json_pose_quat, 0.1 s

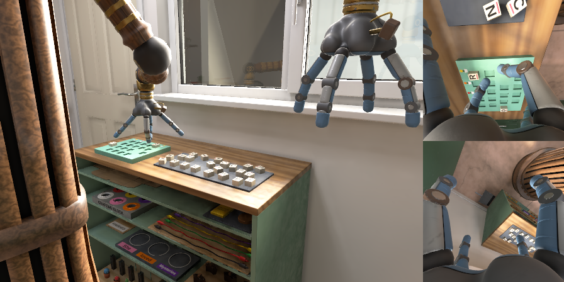R 415 -417 319, 0 0 -100, 0 100 0, 195, tips 0 -110 179, 109 0 179, 0 109 179, -109 0 179. L 488 476 87, 0 1 -100, -61 -79 -1, 31, tips 0 25 179, 146 0 158, 0 -25 178, -146 0 158. Base. Camera -180 -648 419, 66 70 -26, 73 -69 -1
{"right": {"position": [0.415, -0.417, 0.319], "rotation": [0.002, 0.000, -1.000, 0.000], "gripper": 0.195, "thumb": [0.000, -0.110, 0.179], "index": [0.109, 0.000, 0.179], "middle": [0.000, 0.109, 0.179], "ring": [-0.109, 0.000, 0.179]}, "left": {"position": [0.488, 0.476, 0.087], "rotation": [0.006, -0.946, 0.324, 0.002], "gripper": 0.031, "thumb": [0.000, 0.025, 0.179], "index": [0.146, 0.000, 0.158], "middle": [0.000, -0.025, 0.178], "ring": [-0.146, 0.000, 0.158]}, "base": [0.000, 0.000, 0.000]}

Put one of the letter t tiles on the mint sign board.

{"right": {"position": [0.416, -0.417, 0.319]}, "left": {"position": [0.509, 0.417, 0.087], "rotation": [0.002, -0.904, 0.428, 0.001], "index": [0.145, 0.000, 0.158], "ring": [-0.145, 0.000, 0.158]}}
